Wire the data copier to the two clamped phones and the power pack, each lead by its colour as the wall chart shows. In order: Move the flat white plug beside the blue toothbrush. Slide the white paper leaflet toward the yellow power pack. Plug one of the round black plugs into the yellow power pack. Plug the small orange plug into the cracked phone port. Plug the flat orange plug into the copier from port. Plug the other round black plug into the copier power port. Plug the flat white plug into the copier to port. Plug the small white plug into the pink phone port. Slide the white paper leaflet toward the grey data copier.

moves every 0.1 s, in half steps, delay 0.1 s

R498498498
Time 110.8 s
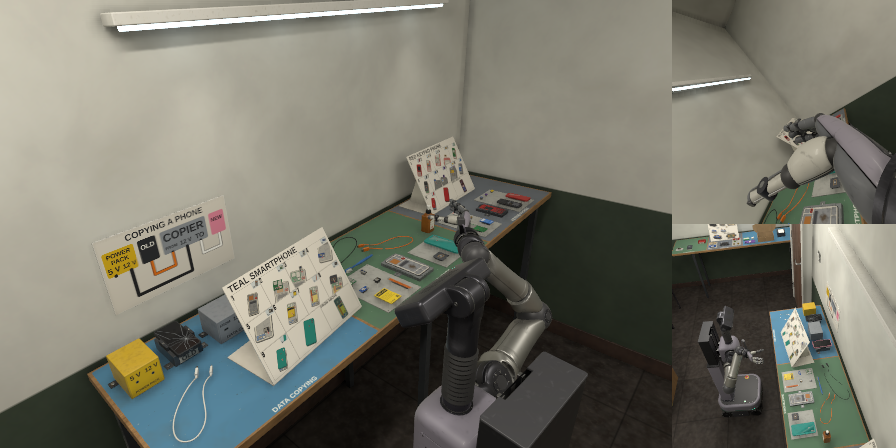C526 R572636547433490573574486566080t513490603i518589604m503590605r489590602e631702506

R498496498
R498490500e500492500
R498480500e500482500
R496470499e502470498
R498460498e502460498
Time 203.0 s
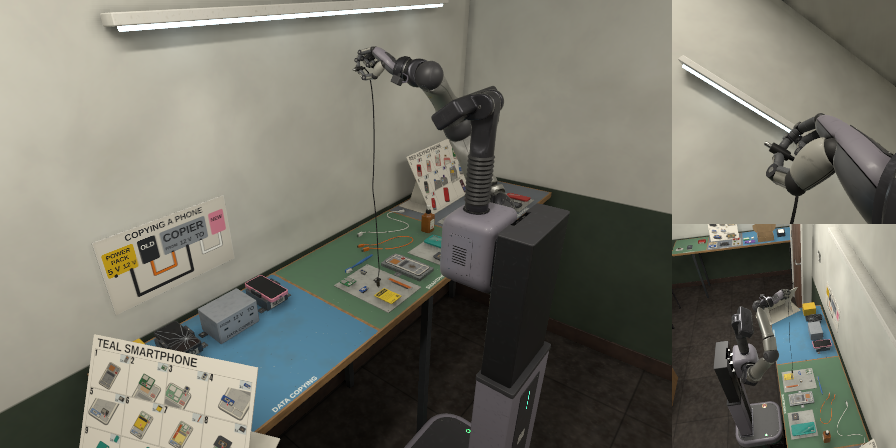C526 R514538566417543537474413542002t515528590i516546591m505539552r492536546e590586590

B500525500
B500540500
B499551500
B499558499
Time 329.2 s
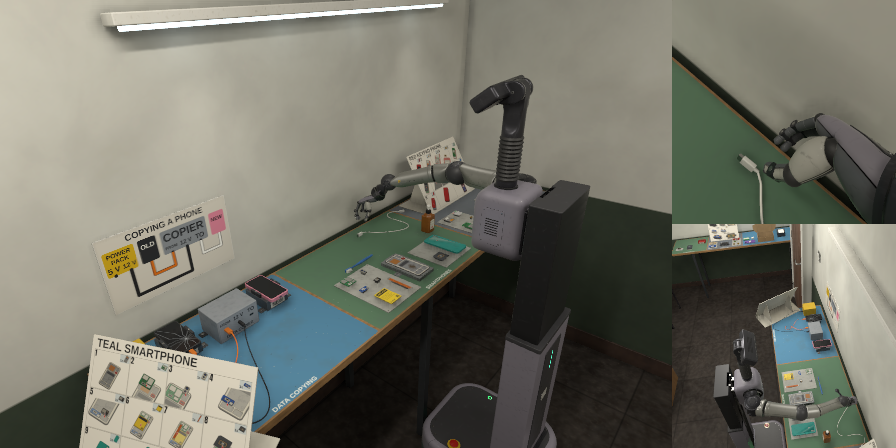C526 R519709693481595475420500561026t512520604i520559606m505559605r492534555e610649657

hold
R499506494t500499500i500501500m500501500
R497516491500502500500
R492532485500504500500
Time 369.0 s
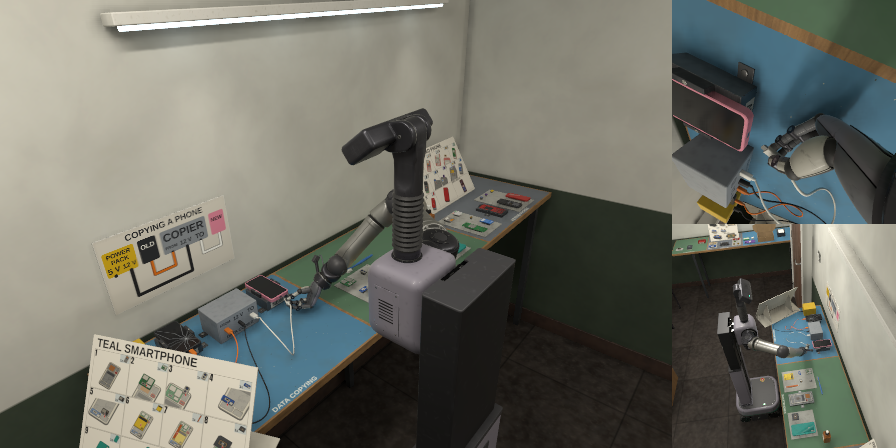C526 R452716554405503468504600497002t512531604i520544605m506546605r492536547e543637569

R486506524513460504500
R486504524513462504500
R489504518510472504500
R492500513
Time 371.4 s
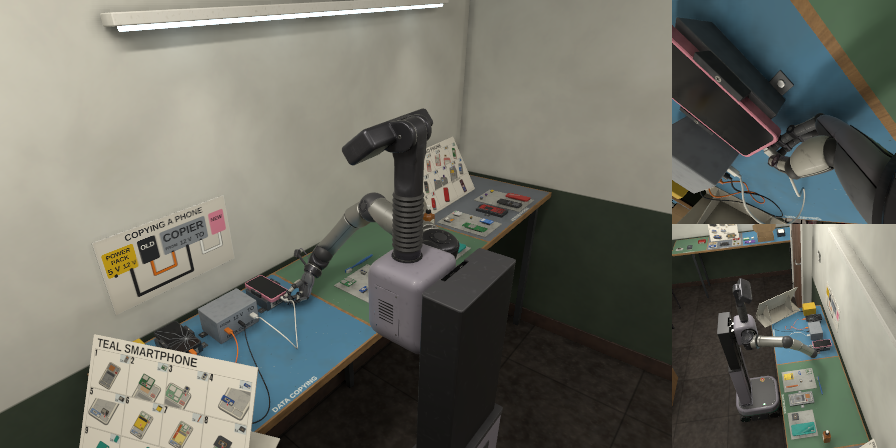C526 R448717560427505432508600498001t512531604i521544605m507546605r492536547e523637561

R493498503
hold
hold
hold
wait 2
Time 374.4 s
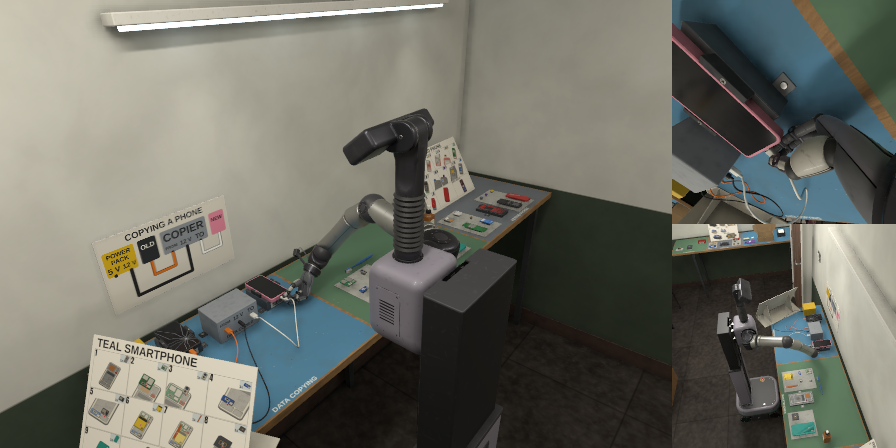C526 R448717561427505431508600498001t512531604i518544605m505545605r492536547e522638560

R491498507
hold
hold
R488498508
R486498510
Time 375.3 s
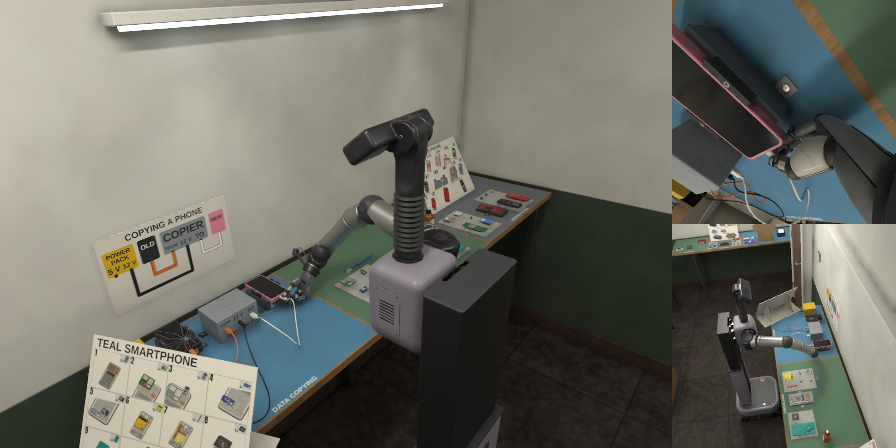C526 R447717562427505431508600498001t511531604i518544605m505545605r492536547e521639560

hold
Rt506531483i497484492
hold
hold
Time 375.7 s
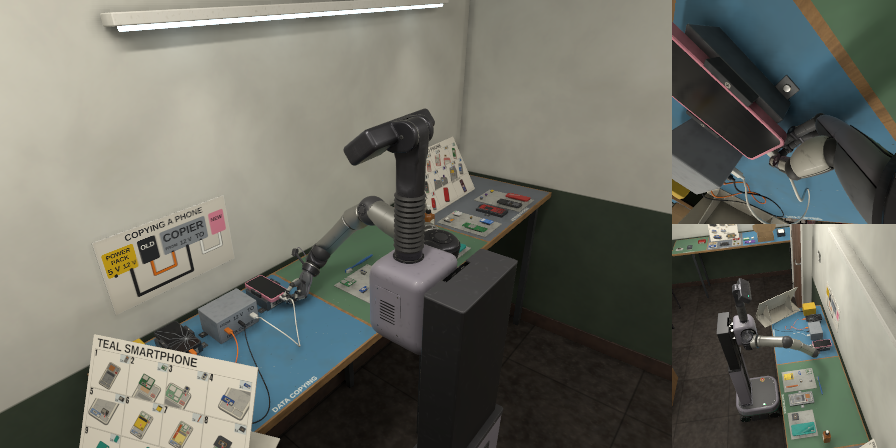C526 R447717562428505431508600498001t510531604i520544605m505545605r492536547e521640560

hold
R488496510t505524489i496489495m499488494
R492496509t502509497i498496498m500496498
R495496505t500499500i500501500m501500500
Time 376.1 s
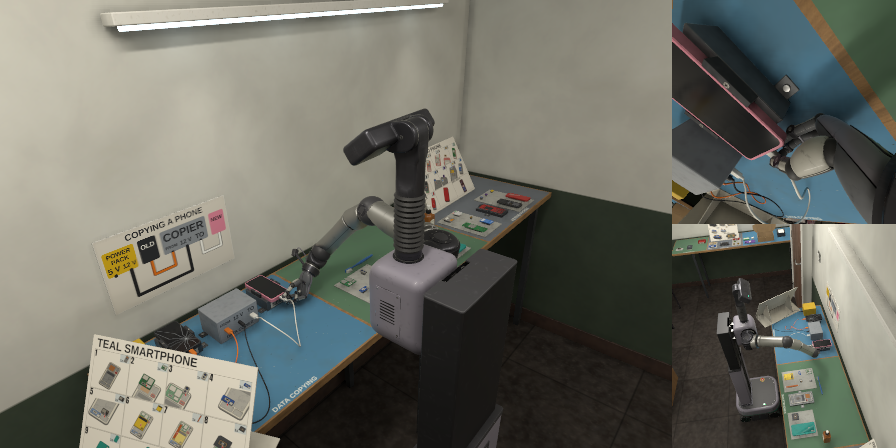C526 R447717562428505431508600498001t510531604i521544605m504546605r492536547e521640560

R497498504t500498500i501502500m501502500
R500498500t501497500i501503500m500503500
R502498498t501497500i501505500m500504500
Rt502490500i502514500m500510500r500499504
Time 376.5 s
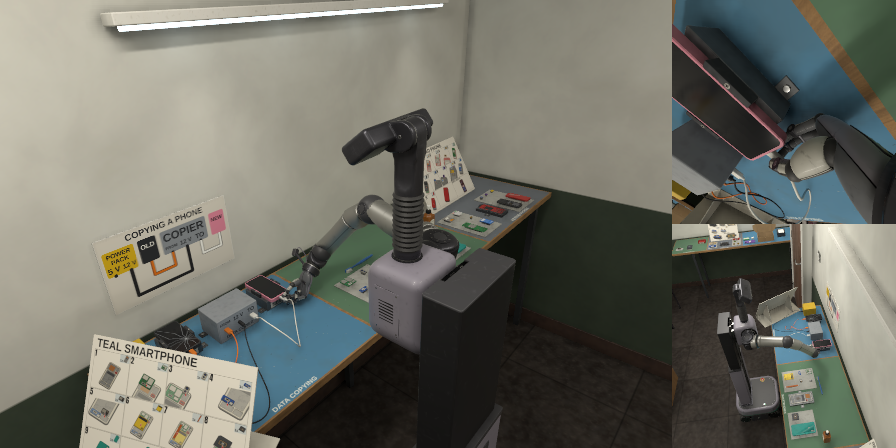C526 R447717562427505432508600498007t510528604i521546605m505549605r492536547e522638560

Rt502492500i500515500r500498505
Ri498509500m500507500r500498505
Ri498502500r500499505
Rt501500500m501503500
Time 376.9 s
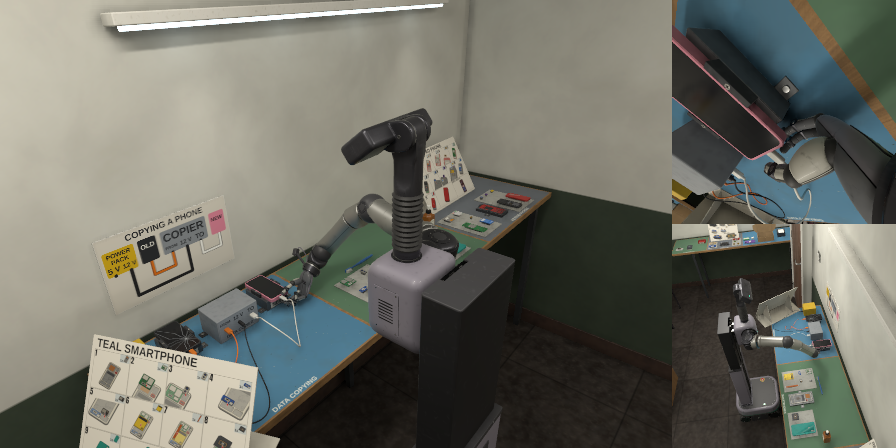C526 R447717562427505432507600499025t512520604i521560605m505556605r492533552e522638560

Rm501503500
R506502499m501504500
R512502504
R523500506m500505501
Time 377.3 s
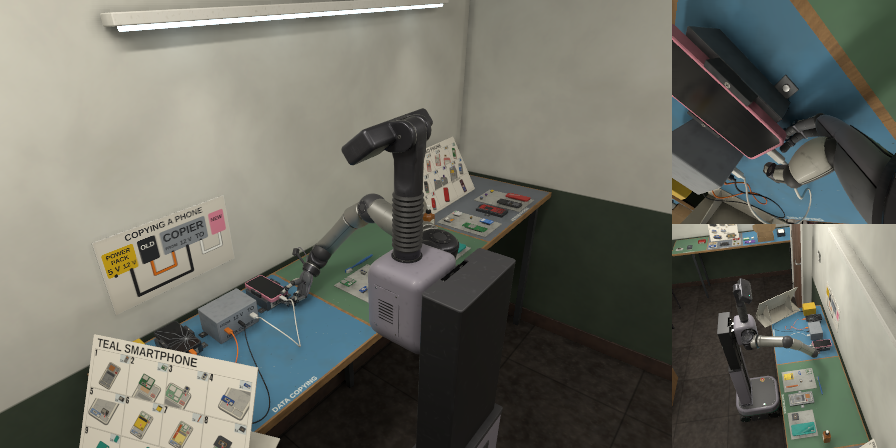C526 R447717562427505432507600499025t512520604i520559605m506557605r492533555e523638561

R536500504
R550500492
R560500482m500504500
R557500477
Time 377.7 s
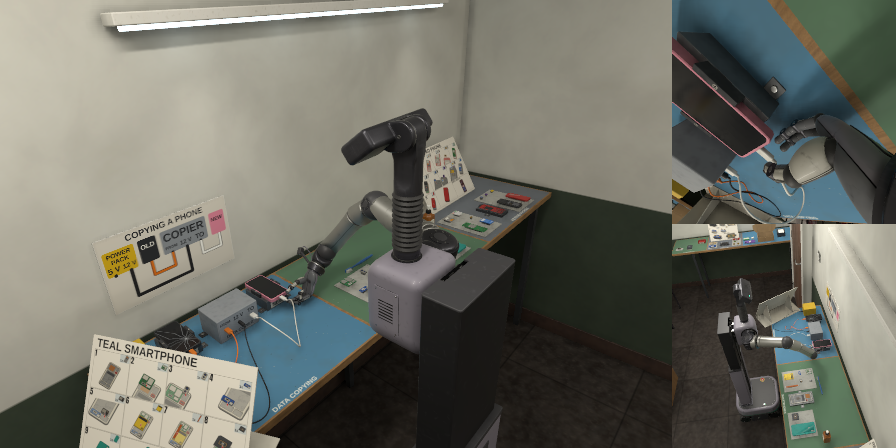C526 R452716562427505432507600499026t512520604i520559605m506558605r492533555e526636562

R544500479
R527502486
Rm499503501
hold
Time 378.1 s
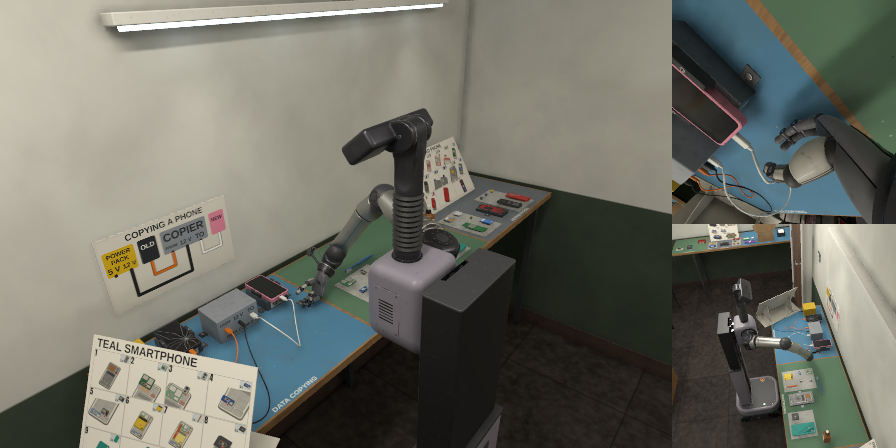C526 R460716559427505432507600499026t512520604i520559605m506559605r492533555e532632564

R503502496
hold
hold
Rm500502500
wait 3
R503490496t500495500i500504500m500506499
R503476494t500491501i500508501m499512499
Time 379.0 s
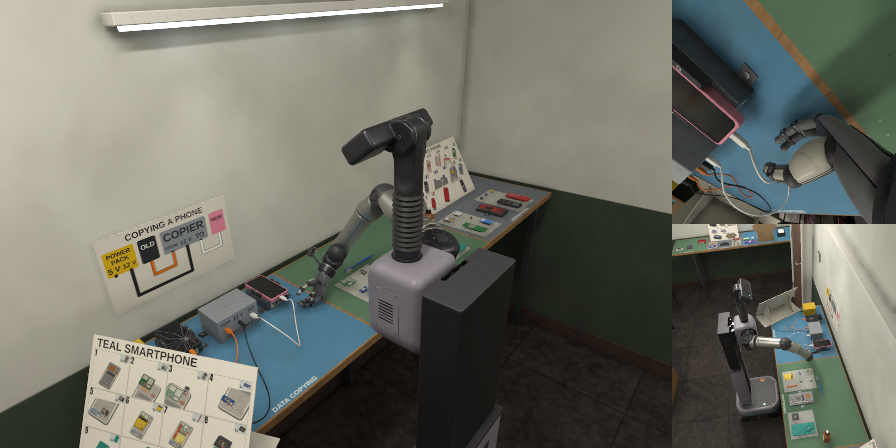C526 R460716559427505432508600499027t512520604i520559605m505559606r492533555e532632564

R505448493m499513499
R506424491m500505500
R508408491m501498501
R508408489
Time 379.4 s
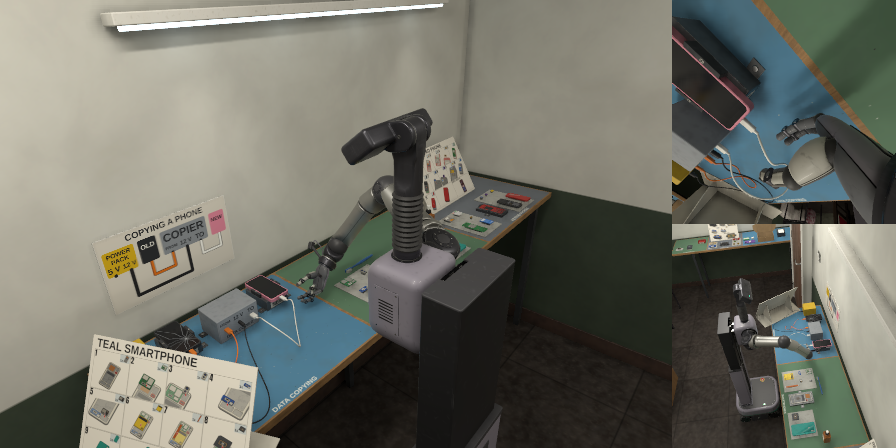C526 R462705558426505432508600499044t512511605i520567606m505570605r492533555e535622563

R506426491
R503448492m500499500
R501474496
R500488498
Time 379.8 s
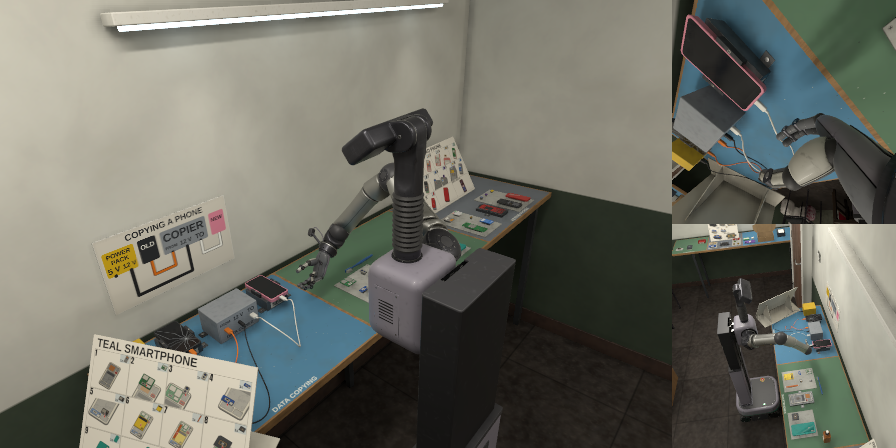C526 R463694557427505432508600499044t512511605i520567606m505568606r492533555e538614561

hold
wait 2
R497496493500498500500
R491486482498492500500
R481468458498482498500e489490490
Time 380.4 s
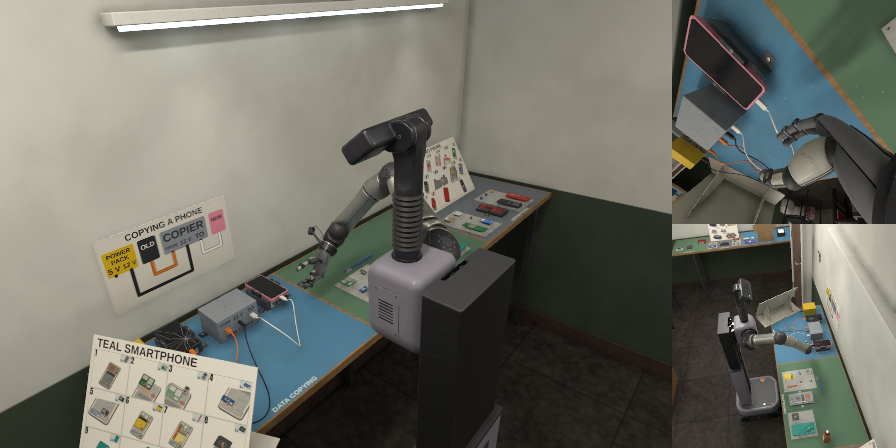C526 R463694557427505432508600499044t512511605i520567606m505568606r492533555e538614561

R470448428497468493500e487482484
R466428399500456488500e480474476
R470416379505446481500e473466467
R479408369517440472500e468458458
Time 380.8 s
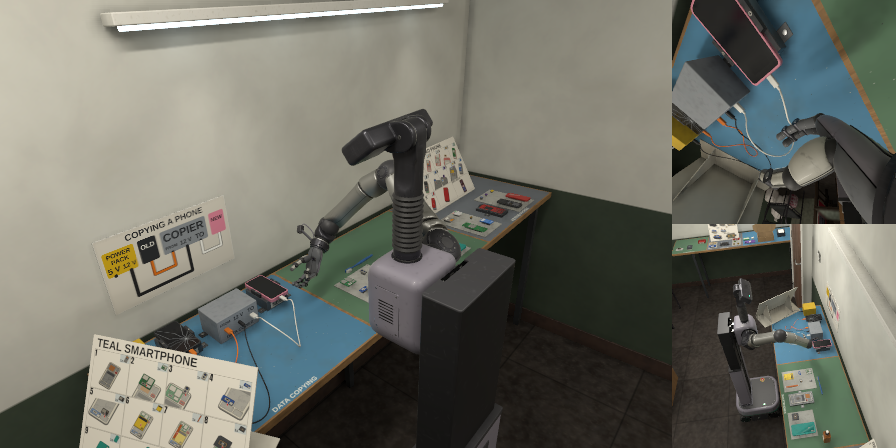C526 R458685544443507418513599499044t512511605i520567606m505568606r492533555e534609556

R492410369530438466500e466454450
R502412379547442461500e467450444
R507418398565450464500e468452438
R505422420580462471500e472454435
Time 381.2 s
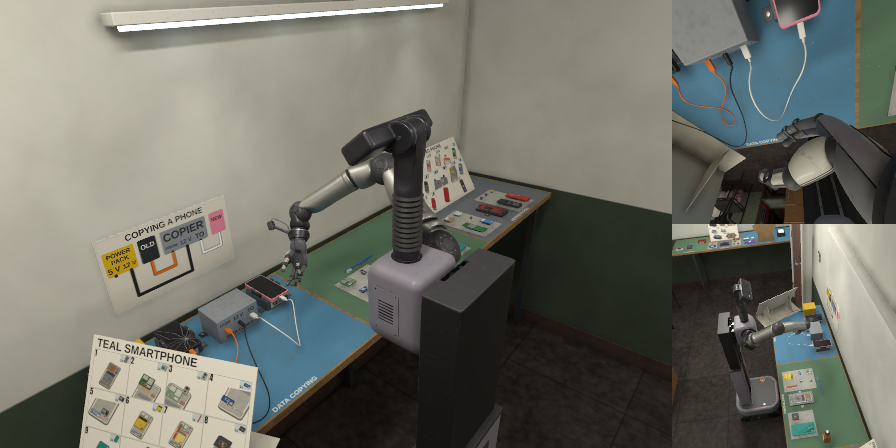C526 R458670521480533408529592527044t512511605i520567606m505568606r492533555e529600547

R500424441586474482500e476458435
R491422456586488492500e480462438
R485424467581496503500e483468442
R482428473569502512500e488474451
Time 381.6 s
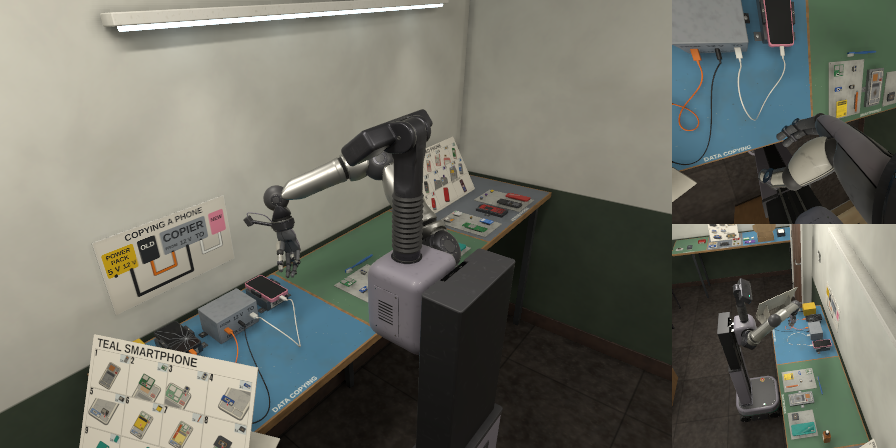C526 R458657512498576436530562572044t512511605i520567606m505568606r492533555e525593535

R483440479554504515500e492482462
R488456486536504514500e496488475
R493476493519502509500e498494486
Re499498494
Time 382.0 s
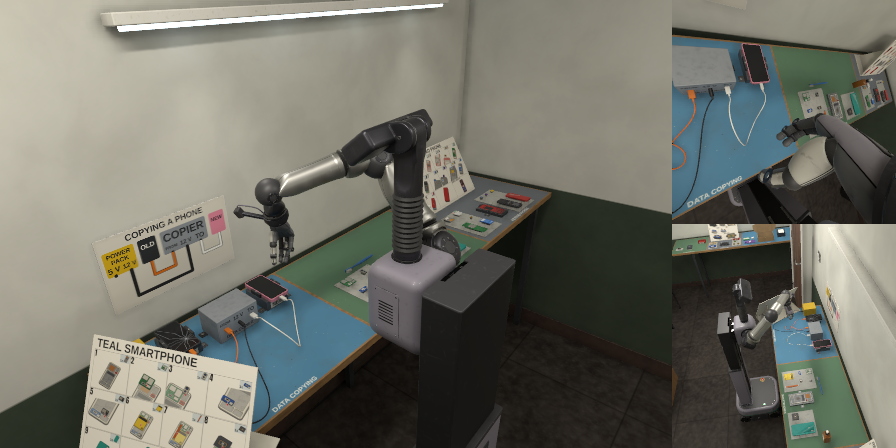C526 R455649509490592461528540587044t512511605i520567606m505568606r492533555e524591531

hold
R500500498500500500500
hold
hold
B500503500
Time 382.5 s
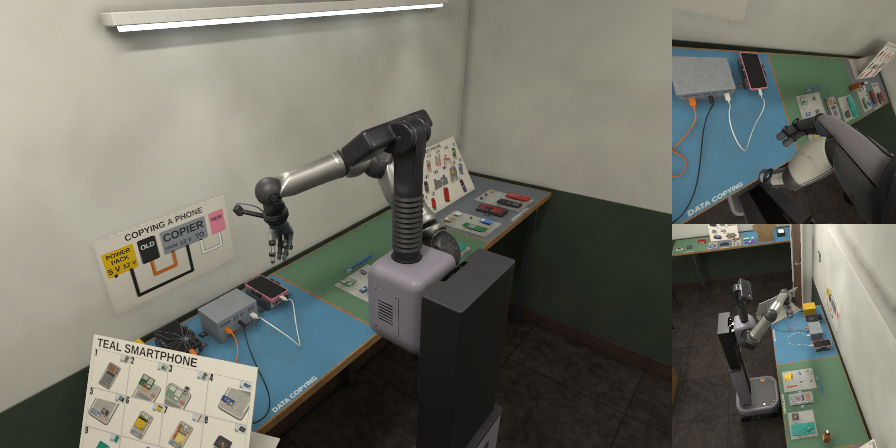C526 R455647509489593464528538588044t512511605i520567606m505568606r492533555e524590530

B499511500
B498522500
B497533501
B496543501
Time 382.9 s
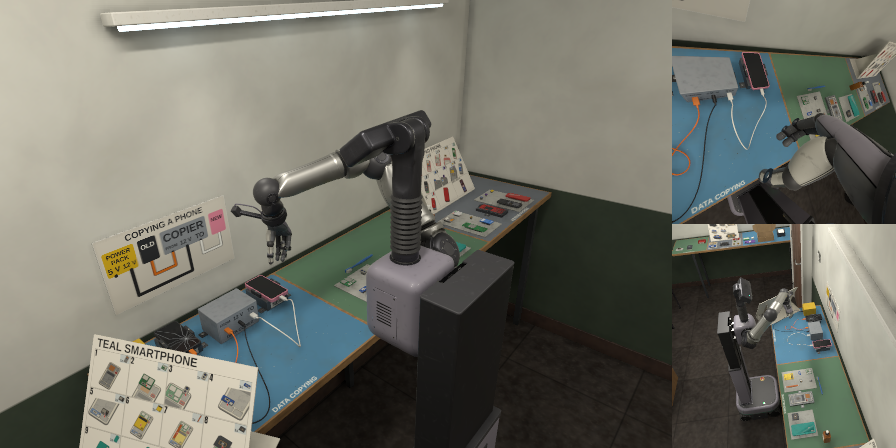C526 R453647507488592464528538588044t512511605i520567606m505568606r492533555e521590526

R495500493 B495552501
B495558501
B494563501
B494566501
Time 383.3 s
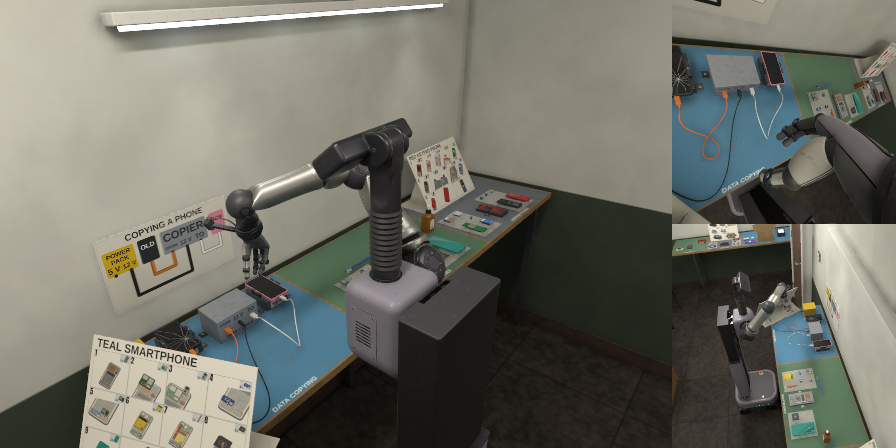C526 R439647489489593464527538588044t512511605i520567606m505568606r492533555e508591509

B494568501
B494567501
B494565501
B494560501
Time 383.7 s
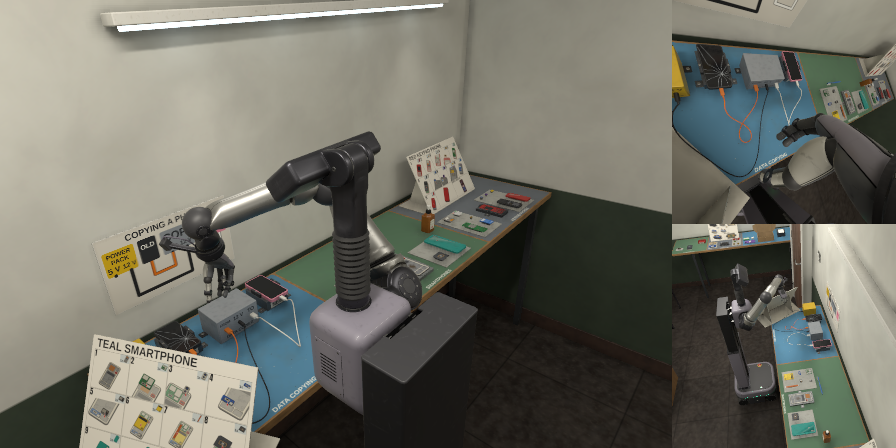C526 R419647463489593464527538589044t512511605i520567606m505568606r492533555e486591481

B495554501
B495546500
B496537500
B498526500
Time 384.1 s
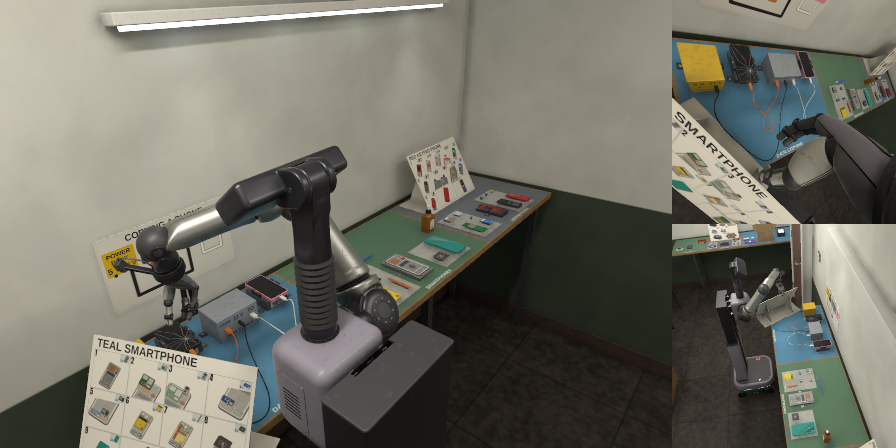C526 R405648445489593464527537589044t512511605i520567606m505568606r492533555e474591465

B499515501
hold
hold
hold
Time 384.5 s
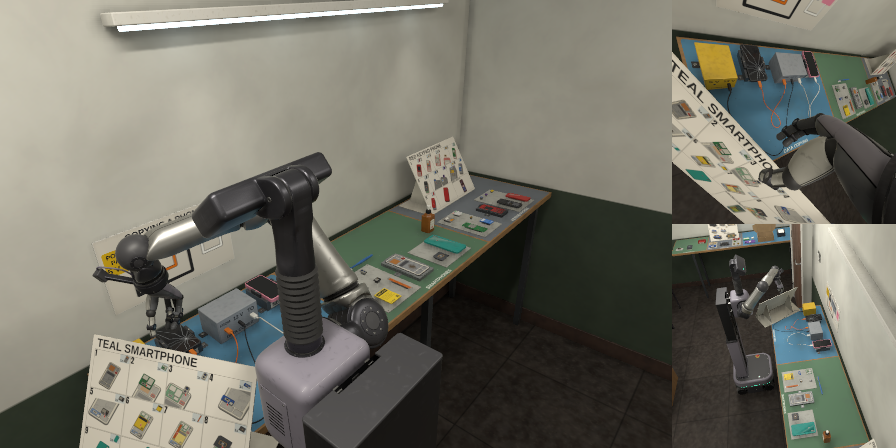C526 R402648440489593464527537589044t512511605i520567606m505568606r492533555e471591462

hold
hold
hold
hold
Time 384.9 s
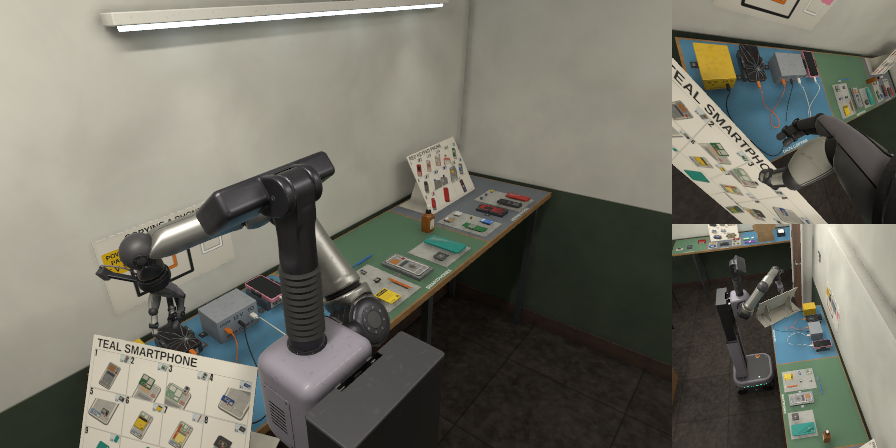C526 R402647441489593464527538589044t512511605i520567606m505568606r492533555e471591462

hold
R501510496t500505500i500496500m500495500
R499524492
R498548488t501505499i500497499m500498499
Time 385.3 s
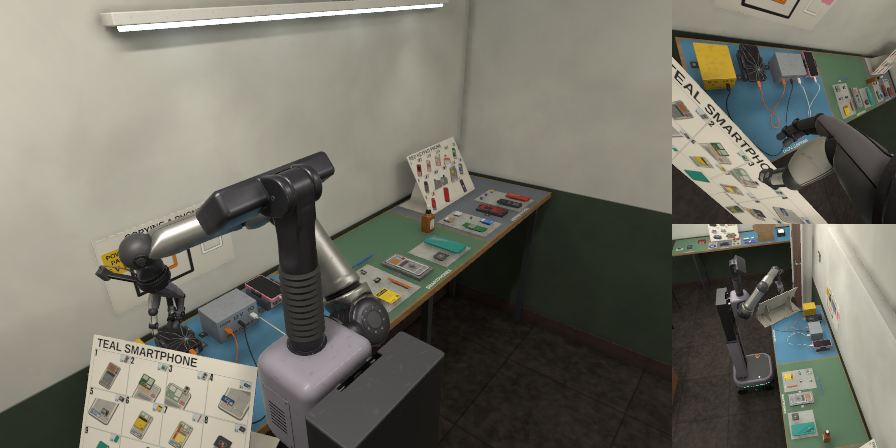C526 R403648441489593464527538589042t512512605i520566606m505567606r492533555e471591462

R497564483t501517496i499491498m500492497r500501499
R497574481t500501500i500499500m500499500r500500501e476518500
R497574481t500496501r500500501e473520502
R498562486500502500500
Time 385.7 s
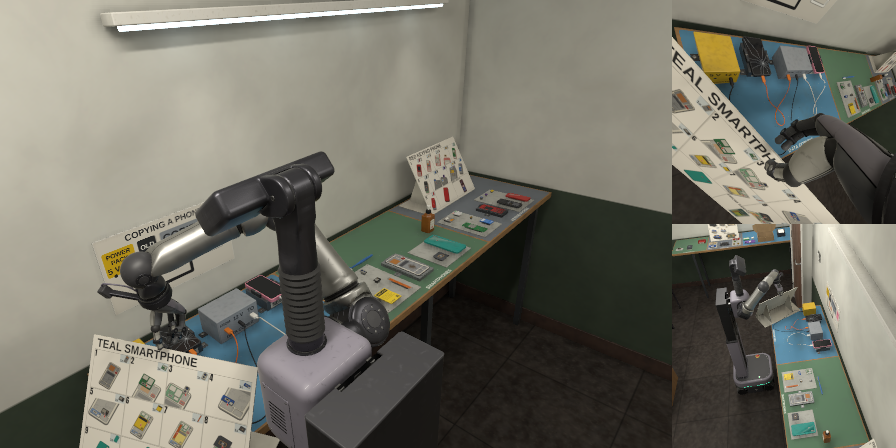C526 R402658438489593464527538589023t513524603i520559605m505560604r492534555e468592461

R500546488
R499524492t500499500
R501510496
hold
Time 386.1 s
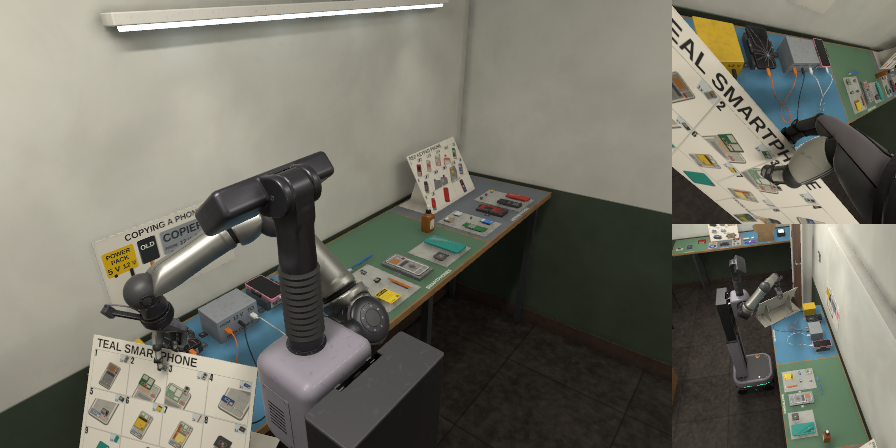C526 R402667436489593464528538588033t513516605i520562606m505562605r492534555e465595461

hold
hold
R500498498t500506500i500494500m500495500
R502492502
Rt500506500i500494500m500495500
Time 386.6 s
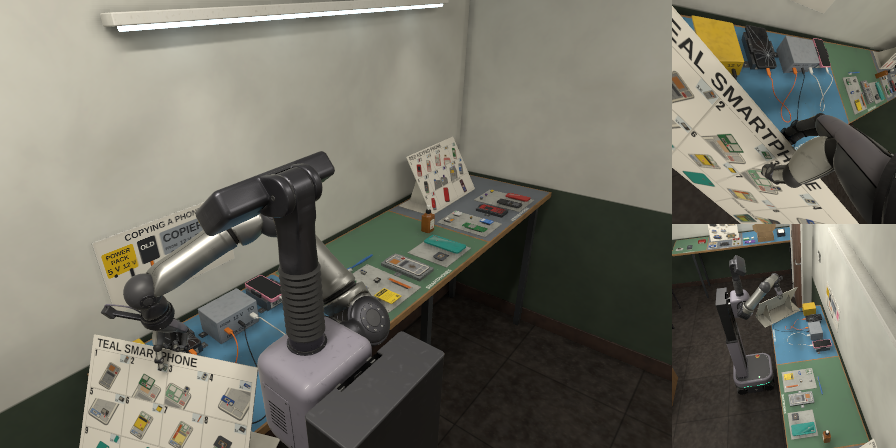C526 R402667437489593464528538588025t513520605i520558606m505559605r492534555e465595461

Rt500505500i500494500m500495500
Rt500505500i500494500m500495500
Rt500504500i500494500m500495500
Rt500505500i500494500m500495500
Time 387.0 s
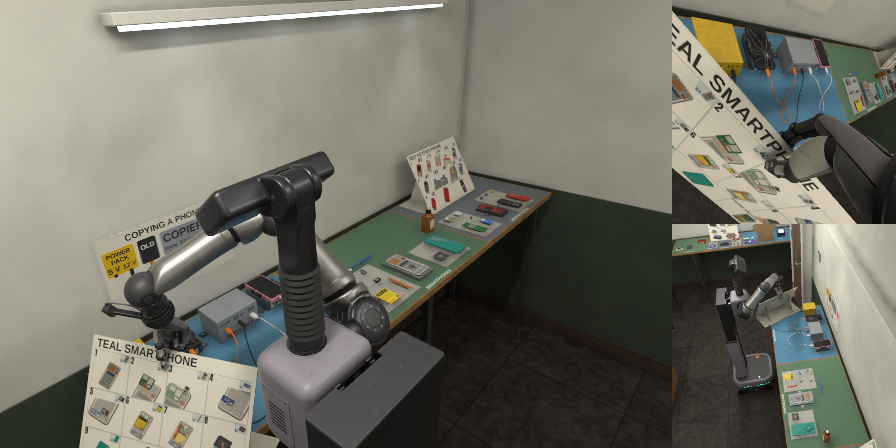C526 R402666437489593464528538588015t513525605i520552606m505554605r492534556e466594462

Rt500505500i500494500m500495500
Rt500505500i500493500m500495500
Rt500505500m500494500
Rt500505500i500496499m500494500
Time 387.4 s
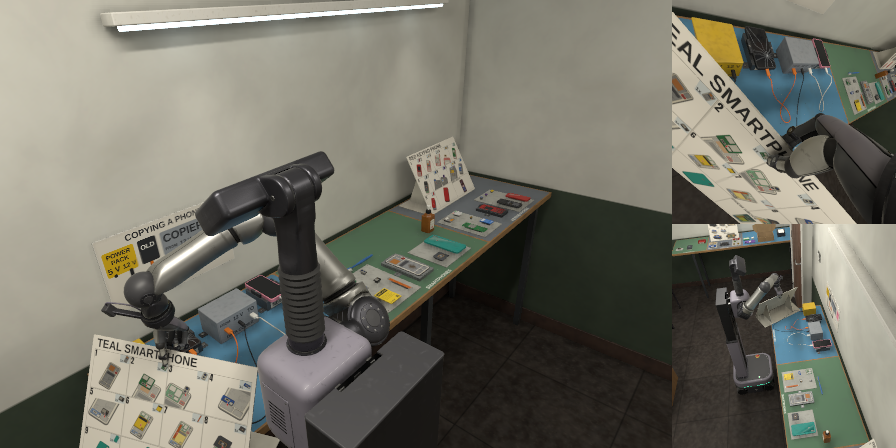C526 R402666437489593464528538588003t513531605i521545606m505548606r492534556e466594462

Rt500505498i499495498m500498499
Rt502518492i497489495m499493495r500500498
Rt504530483i494483492m499488491
Rt505534480i493481491m499486491r500500497
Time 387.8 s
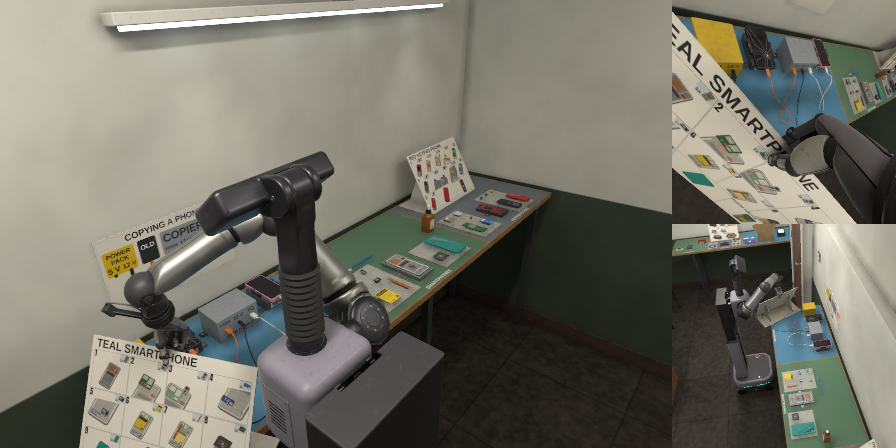C526 R402666437489593464528538588000t513533604i521543606m505544604r492534555e466594462

R500498498t504532481
R499496494i493481490r500500498
R498492488r500500498
R494486475i493480490r500500498
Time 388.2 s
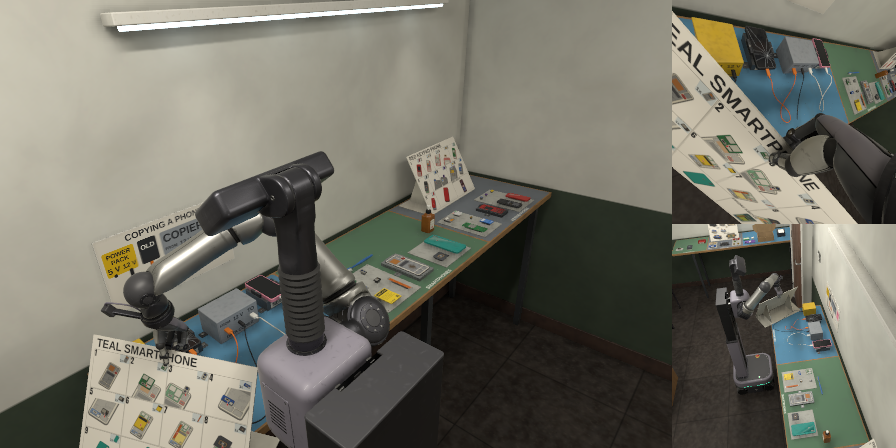C526 R402666437489593464528538588000t513534604i520543606m504544604r492534552e466594461

R490482462
R486476453r500500498
R486472449e483502471
R485466455
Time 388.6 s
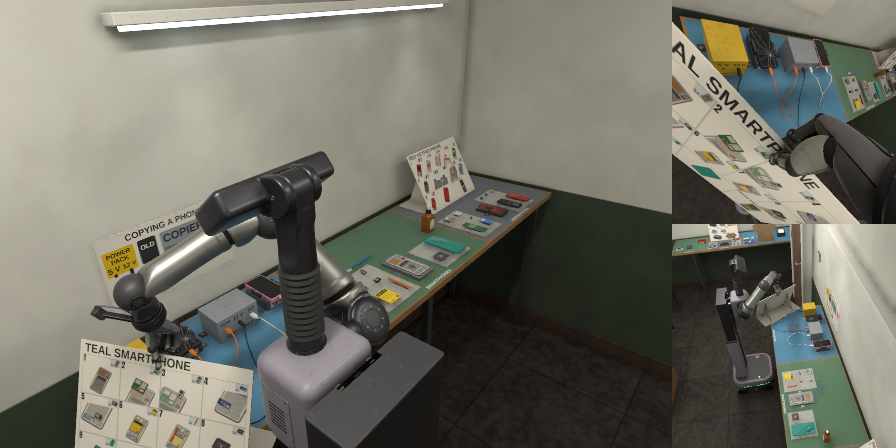C526 R400663430489593464528537588000t512534604i521542606m504544604r492534550e464594457

R490458462r500501498
R492450472
R497444483
R500452490
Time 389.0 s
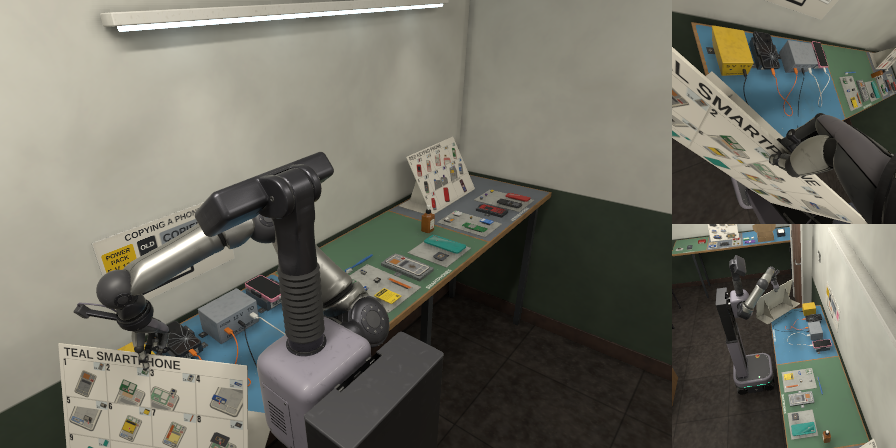C526 R398655424489593464528537588000t512533604i520542605m504544604r492535548e462593452

R501464494t506533480i494482490r499501499
hold
hold
R500496500
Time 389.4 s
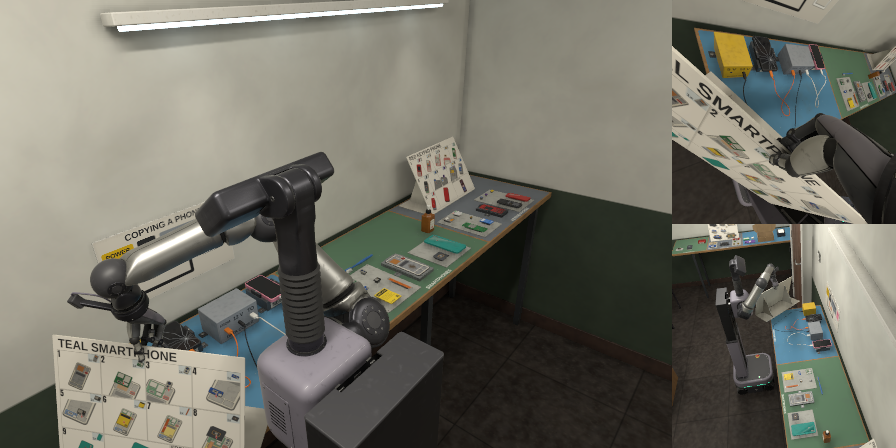C526 R398650423489593464528537588000t512533604i520542605m504544604r491536547e463592451

hold
hold
hold
hold
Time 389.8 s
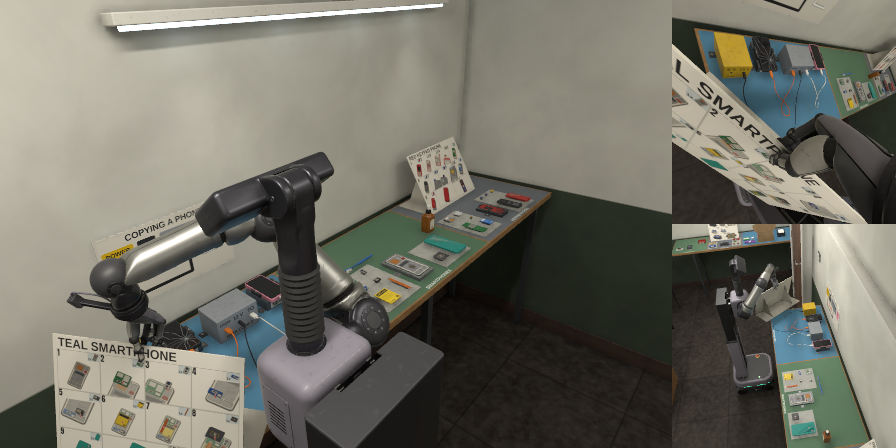C526 R398650423489593464528537588000t512533604i520542605m504544604r491536547e463592451

hold
R502498500
hold
hold
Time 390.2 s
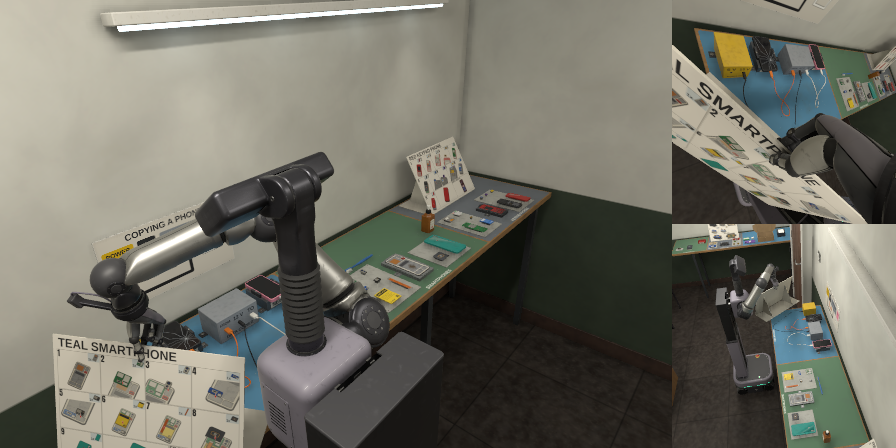C526 R398650423489593464528538588000t512533604i520542605m504544604r491536547e463592451

R501488504500496500500
R502476512500490500500e506500513
R504460525500480500500e514496523
R512450538500474500500e525492533
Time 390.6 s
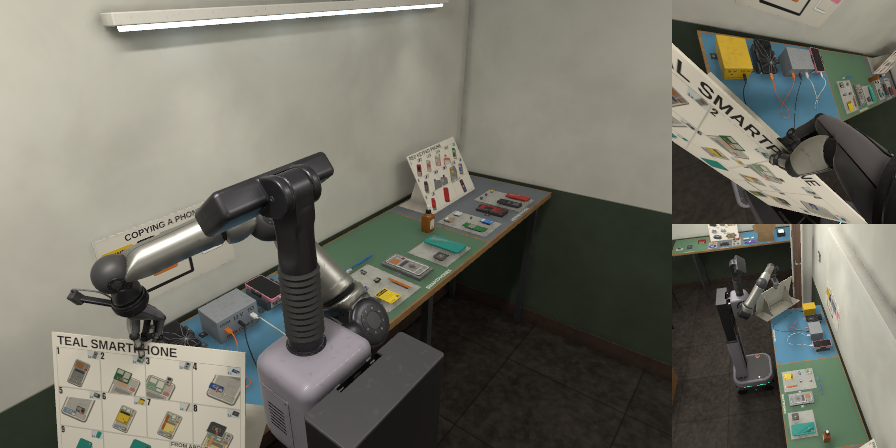C526 R398648424490593464525537589000t512533604i520542605m504544604r491536547e464592451

R527452557500468500500e543488548
R543462570500466500500e556490562
R557474581500464500500e571494573
R565482586500464500500e578500576
